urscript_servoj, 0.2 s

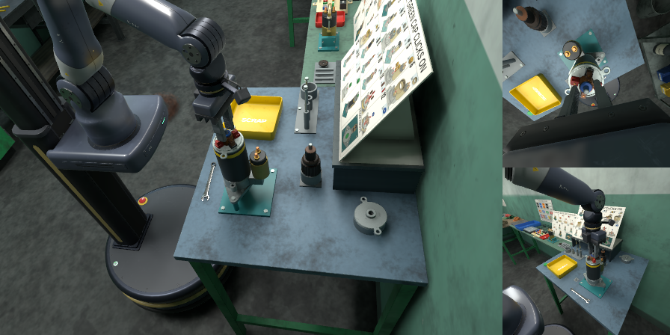R joints 16 25 89 0 66 -1, 464 -113 239, -1 -1 -100, -25 -97 1, 30. Torso joints 529. Base. Camera 705 -663 793, -22 61 -76, 97 17 -14
servoj([0.2707, 0.4338, 1.5590, -0.0081, 1.1525, -0.0146])
rq_move(185)
set_torso([0.529])
set_base([0.000, 0.000, 0.0000])

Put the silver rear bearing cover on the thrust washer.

servoj([0.2698, 0.4224, 1.5429, -0.0081, 1.1800, -0.0139])
set_base([0.000, 0.000, 0.0001])
